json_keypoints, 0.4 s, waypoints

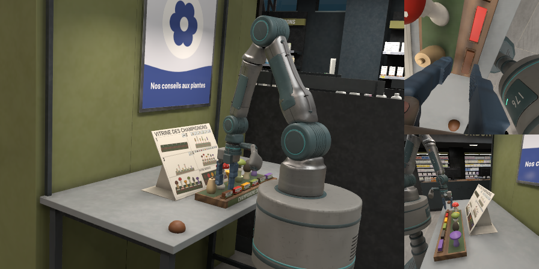R 341 -123 81, 1 1 -100, -99 14 -1, 40. Base. Camera -286 1398 569, 44 -88 -17, -89 -46 7
{"arm": {"points": [340.4, -124.8, 201.1, 370.7, -127.4, 81.3, 311.7, -119.1, 81.0]}, "base": [0.0, 0.0, 0.000]}

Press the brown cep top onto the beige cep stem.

{"arm": {"points": [349.1, 21.0, 222.0, 374.5, 13.6, 101.2, 318.3, 33.2, 102.8]}, "base": [-0.2, 0.0, 0.000]}
